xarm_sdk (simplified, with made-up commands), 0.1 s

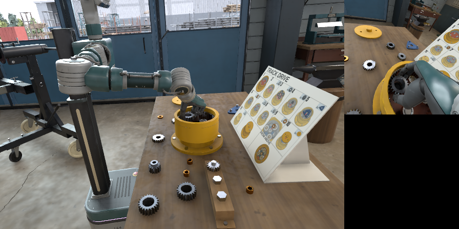R 441 -393 102, -17 26 -95, 83 56 1, 45, tips 15 17 124, 25 77 125, 7 78 125, -10 43 56, -22 42 51. Base. Camera 293 -1157 453, 10 91 -40, 99 -13 -6
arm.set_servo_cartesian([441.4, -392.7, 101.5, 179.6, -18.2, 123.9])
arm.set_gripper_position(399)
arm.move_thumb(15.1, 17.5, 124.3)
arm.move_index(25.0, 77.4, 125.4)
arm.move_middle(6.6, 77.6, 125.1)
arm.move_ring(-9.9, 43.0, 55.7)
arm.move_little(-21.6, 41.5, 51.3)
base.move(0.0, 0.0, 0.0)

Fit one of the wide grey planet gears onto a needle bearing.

arm.set_servo_cartesian([440.8, -392.9, 94.4, 179.5, -18.1, 124.0])
arm.set_gripper_position(265)
arm.move_thumb(22.1, 62.4, 106.3)
arm.move_index(21.1, 50.4, 118.4)
arm.move_middle(6.1, 55.4, 117.1)
arm.move_ring(-10.0, 43.3, 55.5)
arm.move_little(-21.2, 41.5, 51.3)
base.move(0.0, -0.1, 0.0)
